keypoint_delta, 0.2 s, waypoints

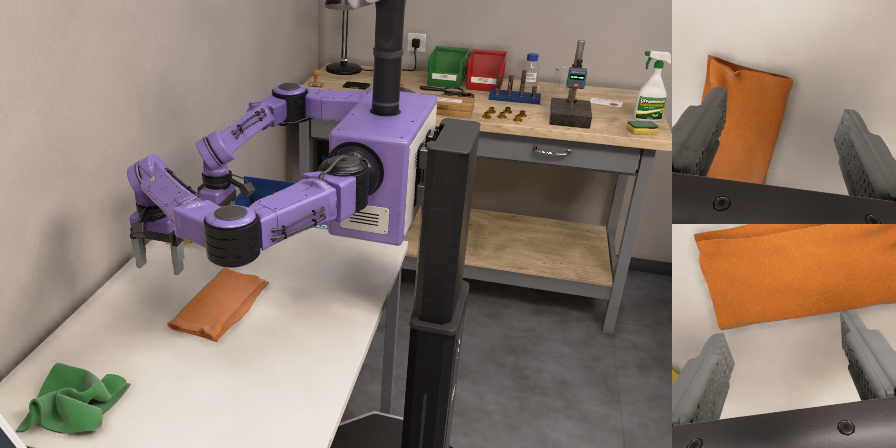R -266 820 1541, -1 100 0, -32 0 -95, 80. L -373 810 1364, 0 100 1, -96 0 29, 80. Base. Camera 1159, 1 46 89, 100 -2 0

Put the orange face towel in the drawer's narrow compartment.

R500533500 L500534500 B500500500
